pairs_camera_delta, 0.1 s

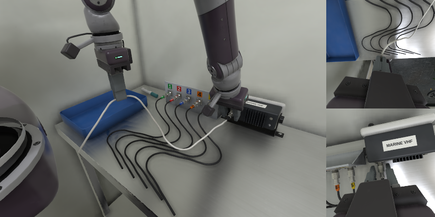R 225 19 569, 36 57 74, 76 28 -59, 30. L -116 -37 460, 7 86 50, 58 38 -73, 4. Base. Camera 373, -6 -86 -50

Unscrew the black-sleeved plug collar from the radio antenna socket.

R: position x=+1 y=+1 z=+1 rotation rx=+10.5 ry=-6.6 rz=+10.2 | L: position x=+0 y=+0 z=+1 rotation rx=+0.0 ry=+0.0 rz=+0.1 grip=-4 | base forward=+0 left=+0 turn_left=+0.0
